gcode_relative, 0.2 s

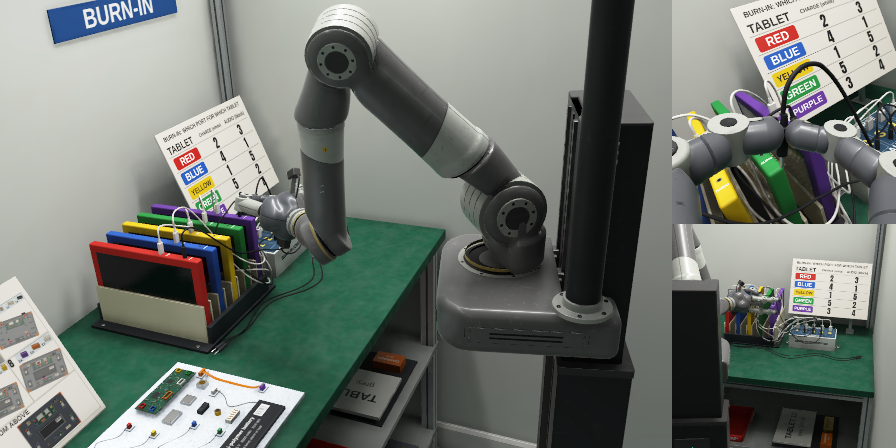R 577 -222 278, 71 -70 -2, -67 -67 -30, 0, tips 0 -13 158, 30 97 175, 0 11 161, -30 107 171. Base. Camera 108 1139 854, 19 -89 -41, -98 -19 -6

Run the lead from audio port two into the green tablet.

G91 G1 X32.1 Y-4.9 Z5.9 A-8.8 B4.6 C8.3 S0.0
M100 (index) 0.0 -1.4 0.7
M100 (ring) 0.0 -3.5 2.3
